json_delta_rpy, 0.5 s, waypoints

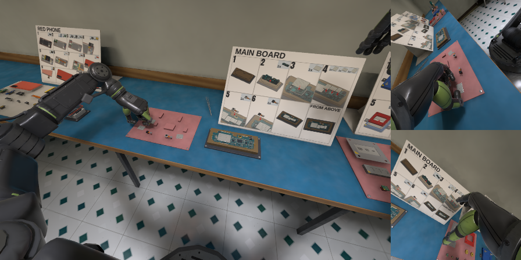R 534 -253 326, 0 0 -100, 100 0 0, 96, tips 15 -12 123, 21 106 124, 4 106 125, -13 107 122, -28 104 102. L 486 363 21, 0 -1 -100, -7 100 -1, 15, tips 17 -25 106, 17 -67 107, 6 -44 74, -10 -40 66, -21 -39 59. Base. Head 16 44. Camera 101 23 443, 69 20 -70, 27 -96 0

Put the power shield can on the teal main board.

{"right": {"position": {"x": -0.1, "y": 0.0, "z": -0.2}, "rotation": {"roll": 0.1, "pitch": 0.0, "yaw": 0.0}}, "left": {"position": {"x": 0.0, "y": -0.4, "z": -3.0}, "rotation": {"roll": 0.5, "pitch": 0.0, "yaw": -7.6}, "grip": 0.19, "thumb": {"thumb_x": 0.0, "thumb_y": 1.1, "thumb_z": 1.0}, "index": {"index_x": -0.5, "index_y": -2.8, "index_z": 0.3}, "middle": {"middle_x": 0.0, "middle_y": 0.0, "middle_z": 1.0}, "ring": {"ring_x": 0.0, "ring_y": -0.1, "ring_z": 1.2}, "little": {"little_x": 0.1, "little_y": 0.0, "little_z": -0.1}}, "base": {"forward": 0.0, "left": -0.1, "turn_left": 0.0}}
